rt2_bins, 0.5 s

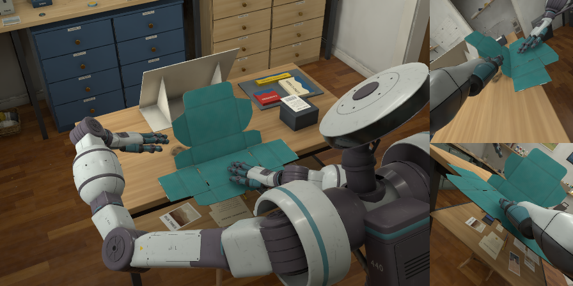R 629 -32 812, 28 7 -96, 93 23 29, 35, tips 73 128 92, 37 178 120, 6 189 126. L 829 318 952, 4 -18 -98, -21 96 -19, 35, tips 73 -128 92, 38 -177 120, 6 -190 126. Base. Camera -510 655 2101, 71 -34 -62, -45 -89 -2

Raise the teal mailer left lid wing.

0 128 128 128 128 128 128 211 128 128 128 128 128 128 128 128 128 134 134 126 132 129 126 179 128 128 128 128 128 128 128 128 128 128 128 128
